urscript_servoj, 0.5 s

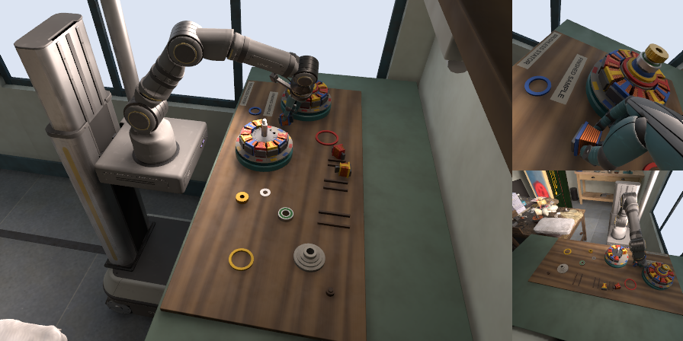R joints 1 28 12 83 19 73 -62, 460 130 55, -35 -20 -91, 28 91 -30, 9, tips 13 24 104, 13 55 105, 6 37 54. Torso joints 447. Base. Camera 545 -849 765, -13 71 -69, 98 18 0
servoj([0.0120, 0.4853, 0.2105, 1.4561, 0.3340, 1.2728, -1.0759])
rq_move(227)
set_thumb([0.013, 0.024, 0.104])
set_index([0.013, 0.055, 0.105])
set_middle([0.006, 0.037, 0.054])
set_torso([0.447])
set_base([0.000, 0.000, 0.0000])

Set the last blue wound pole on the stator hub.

servoj([-0.5242, 0.0881, 0.1097, 2.0681, -0.9040, 0.7762, 0.3989])
rq_move(255)
set_thumb([0.015, 0.042, 0.098])
set_index([0.016, 0.036, 0.098])
set_middle([0.006, 0.037, 0.053])
set_base([0.000, 0.000, -0.0001])
